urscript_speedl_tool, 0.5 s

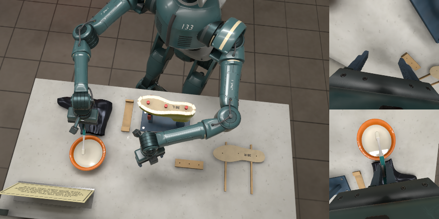R -290 1173 377, -14 98 -15, -99 -14 4, 11. L -11 1214 251, 3 100 -9, 91 1 41, 85. Base. Camera 1346, 4 93 37, 100 -4 0

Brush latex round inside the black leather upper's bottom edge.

speedl(in_tool([0.000, 0.000, 0.000, 0.00, 0.00, 0.00]), a=5) # right
rq_move(255) # right
speedl(in_tool([0.000, 0.000, 0.000, 0.00, 0.00, 0.00]), a=5) # left
rq_move(57) # left
set_base([0.000, 0.000, -0.196])
